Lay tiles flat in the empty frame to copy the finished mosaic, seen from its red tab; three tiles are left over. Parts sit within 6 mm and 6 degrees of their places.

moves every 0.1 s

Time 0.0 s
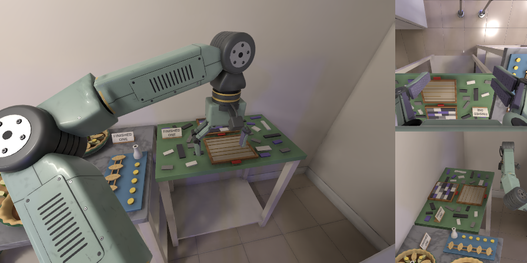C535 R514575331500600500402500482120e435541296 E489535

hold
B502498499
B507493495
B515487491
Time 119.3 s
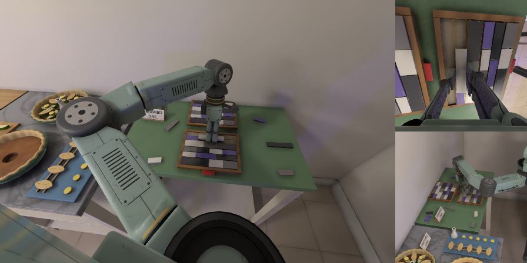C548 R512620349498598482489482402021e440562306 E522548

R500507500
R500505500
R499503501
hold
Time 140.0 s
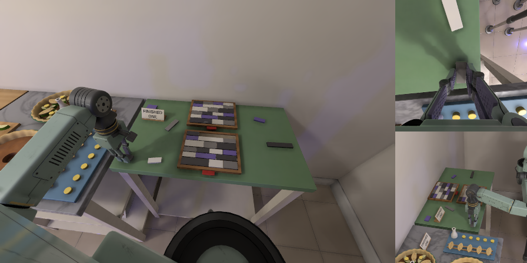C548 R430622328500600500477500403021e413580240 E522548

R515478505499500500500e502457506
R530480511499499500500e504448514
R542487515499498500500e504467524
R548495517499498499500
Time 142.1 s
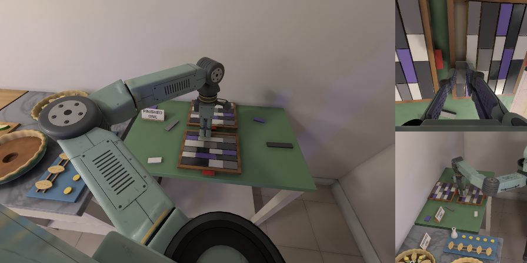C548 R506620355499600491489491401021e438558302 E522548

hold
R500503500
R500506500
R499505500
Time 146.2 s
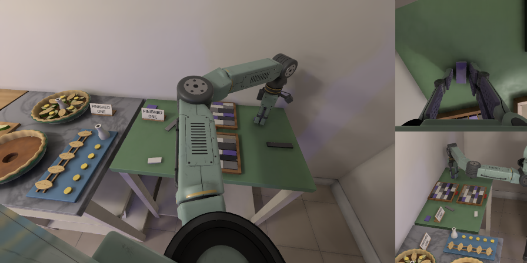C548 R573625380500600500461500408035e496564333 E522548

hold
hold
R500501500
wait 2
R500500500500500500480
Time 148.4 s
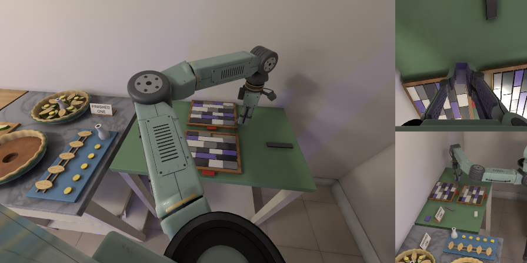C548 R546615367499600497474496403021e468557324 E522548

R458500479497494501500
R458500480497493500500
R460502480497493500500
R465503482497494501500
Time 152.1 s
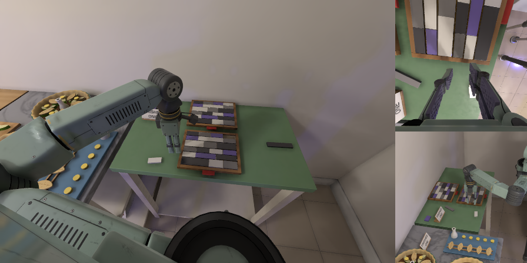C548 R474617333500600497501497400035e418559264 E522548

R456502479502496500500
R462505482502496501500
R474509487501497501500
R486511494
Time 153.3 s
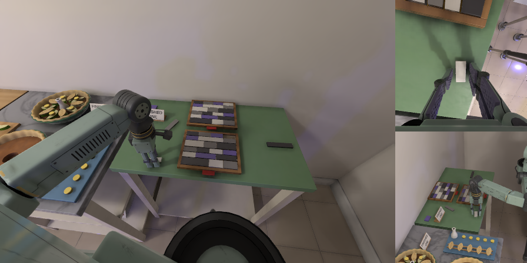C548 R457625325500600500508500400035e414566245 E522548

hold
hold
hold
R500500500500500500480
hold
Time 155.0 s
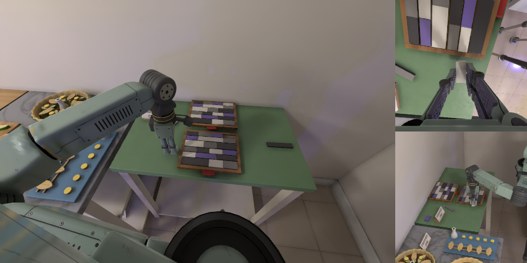C548 R476616332500600498504498400021e418558264 E522548

R551500519499503499500
R551501519499504499500
R549500518498504500500
R550500518498504500500
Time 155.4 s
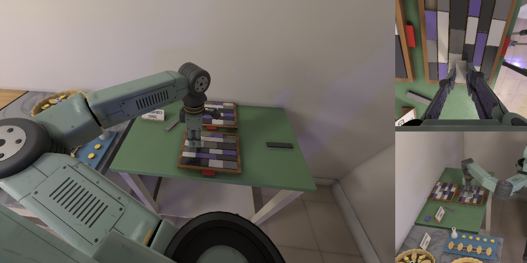C548 R495616339500600495499495400021e428555286 E522548

R550500519499503499500
R551500519499503499500
R547500518499504500500
R546502517499504500500
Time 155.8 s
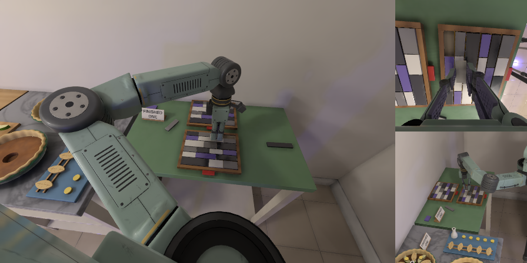C548 R519616348499600492493492401021e443554306 E522548

R537505514500503499500
R524508509500502499500
R513508505
R506507503500501500500
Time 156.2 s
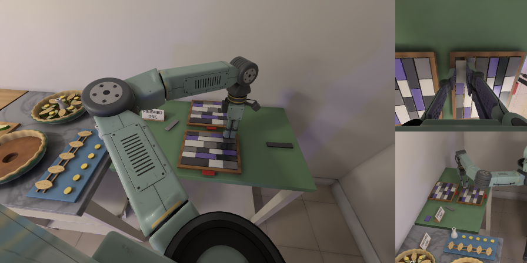C548 R531619352499600491490491401021e452556314 E522548

R501504501
hold
hold
R500500500
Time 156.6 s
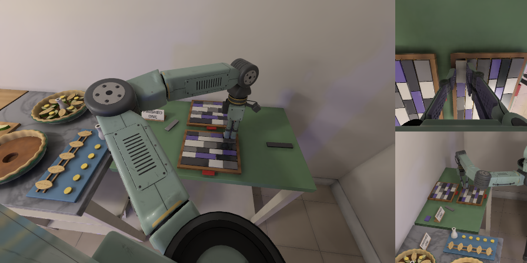C548 R531620352499600491489491401021e452556315 E522548

hold
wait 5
R500503500
R499506499
R499505499
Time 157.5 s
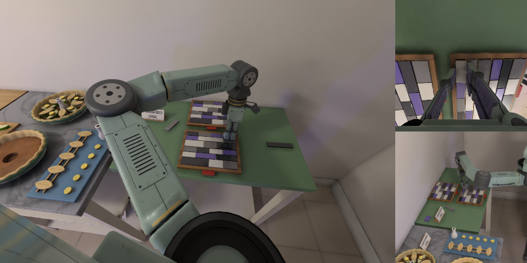C548 R531621352499600491489491401021e452557315 E522548

R500503500
R500502501
hold
hold
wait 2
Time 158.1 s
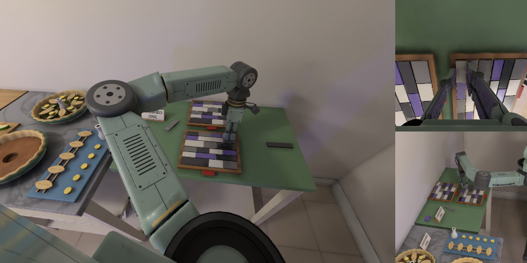C548 R531622352499600491489491401021e452557315 E522548

R500500501500500500510
R500500501500500500507
hold
R500501500
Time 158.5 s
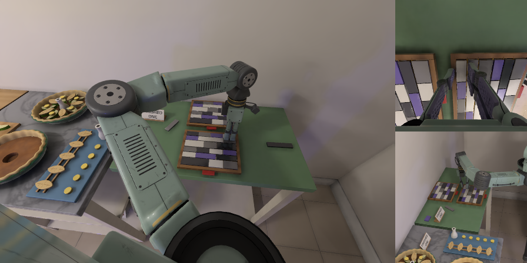C548 R531622353499600491489491401028e452557315 E522548

R500497500
R500491500
R499484498500500500540
R497478493501500500540
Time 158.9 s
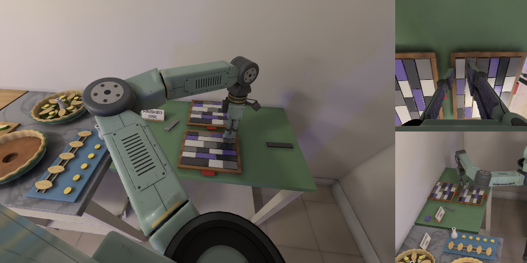C548 R531617352499600491489491401030e452556314 E522548

R495472489502500500540
R492463486502500499540
R491458484502500500540
R491456483502500500540
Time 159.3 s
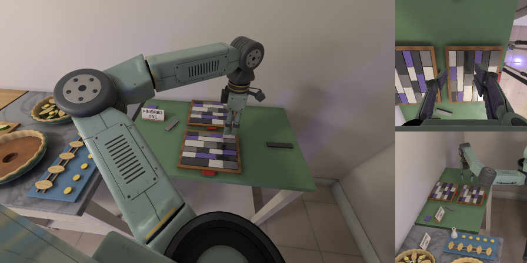C548 R528600346500600495489495401062e448548308 E522548

R491457482502500500532
R491457483503500500500
R492461484502500500500
R494469487501500500500
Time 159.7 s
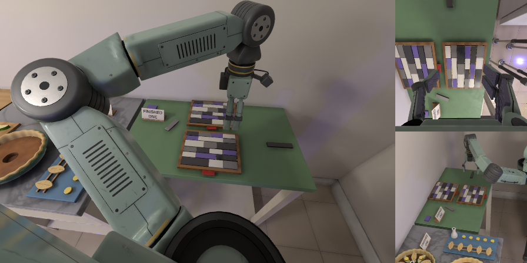C548 R524583339500600499489499401089e445540300 E522548

R496480493501500500500
R498489497
R499496499
hold
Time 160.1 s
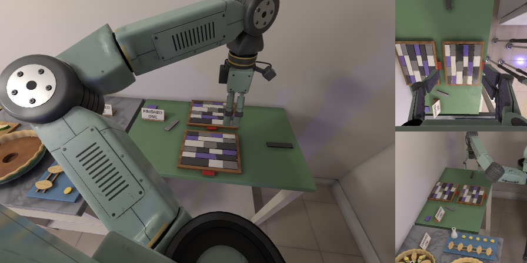C548 R523579337500600500489500401089e444538298 E522548

hold
hold
hold
hold
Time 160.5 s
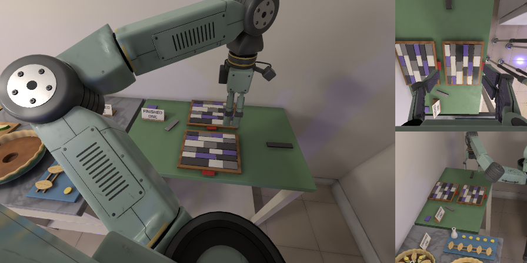C548 R523579337500600500489500401089e444538298 E522548

hold
hold
hold
hold
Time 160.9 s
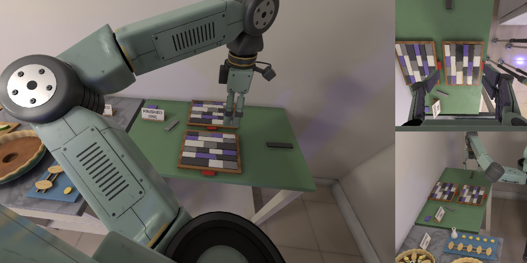C548 R523579337500600500489500401089e444538298 E522548

done
